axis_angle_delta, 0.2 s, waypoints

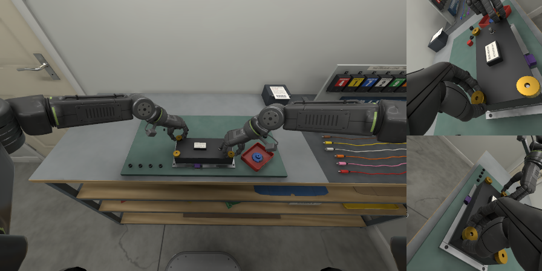R 455 -103 89, -1 -1 -100, 9 100 -1, 18, tips 13 24 104, 21 54 105, 5 55 106, -9 36 47, -18 35 43. L 534 98 88, 0 1 -100, -39 92 1, 19, tips 14 -24 104, 20 -55 105, 6 -55 106, -9 -36 47, -18 -35 42. Base. Head 0 49. Camera 132 0 559, 66 0 -75, 0 -100 0

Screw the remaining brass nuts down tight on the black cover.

right position: 0.0 0.1 0.0; rotation: 0.00 0.00 -1.00 39.3; gripper: 0.4; thumb: 0.1 1.3 -0.4; index: -0.1 -0.7 -0.2; middle: 0.0 -0.8 -0.3; ring: 0.0 0.0 0.0; little: 0.1 -0.1 0.0
left position: 0.0 0.1 0.0; rotation: 0.63 0.11 -0.77 0.2; gripper: 0.3; thumb: -0.4 -1.4 -0.4; index: -0.1 0.9 -0.2; middle: 0.0 0.7 -0.2; ring: 0.0 0.0 0.0; little: 0.1 0.1 0.1
base: 0.0 0.0 0.0
head: -0.9 0.0
